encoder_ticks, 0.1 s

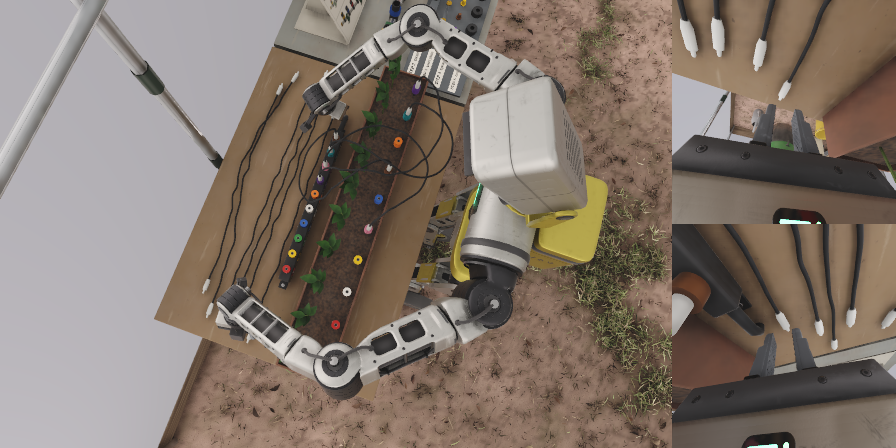R joints 92 21 -123 71 -90 81 -30, 511 -233 46, -7 -40 -91, 99 -17 0, 24. L joints 94 47 -123 65 -95 75 -59, 510 468 68, -7 39 -92, -99 -17 1, 24. Torso joints 472. Base. Camera 312 315 1135, 7 -19 -98, -94 -33 0
3094,2292,650,2854,1023,2969,1704,24,3115,2583,652,2785,962,2905,1371,24,472,0,0,2048

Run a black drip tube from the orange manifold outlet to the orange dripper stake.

3095,2293,650,2855,1023,2970,1704,24,3090,2574,649,2765,953,2884,1377,24,472,0,0,2048
